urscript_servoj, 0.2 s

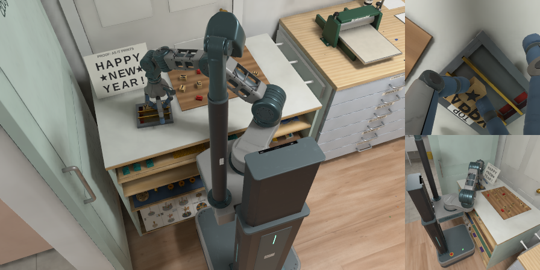R joints 46 -97 49 64 0 68 -32, 492 265 58, 0 0 -100, 12 99 0, 18, tips 0 -18 157, 97 0 156, 0 19 157, -109 0 150. Torso joints 586. Base. Camera -624 350 1206, 60 -15 -78, -30 -95 -5
servoj([0.8041, -1.6850, 0.8470, 1.1121, -0.0041, 1.1855, -0.5618])
rq_move(226)
set_thumb([0.000, -0.018, 0.157])
set_index([0.097, 0.000, 0.156])
set_middle([0.000, 0.019, 0.157])
set_ring([-0.109, 0.000, 0.150])
set_torso([0.586])
set_base([0.000, 0.000, 0.0000])

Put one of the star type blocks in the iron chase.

servoj([0.7980, -1.6621, 0.8567, 1.1033, -0.0530, 1.1924, -0.5280])
rq_move(249)
set_thumb([0.000, -0.004, 0.150])
set_middle([0.000, -0.003, 0.145])
set_base([0.000, 0.000, 0.0002])
